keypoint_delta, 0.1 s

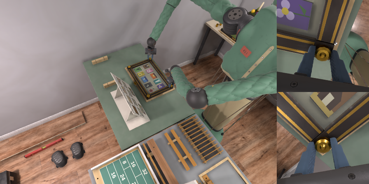R 130 1213 1244, 1 100 -1, -100 1 3, 29. L 311 1214 895, 0 100 1, 88 -1 48, 29. Base. Camera 1267, 0 83 56, 100 -1 0

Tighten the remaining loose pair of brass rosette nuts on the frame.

R500504500513501495484500509 L500503500517499499485499497 B500500500
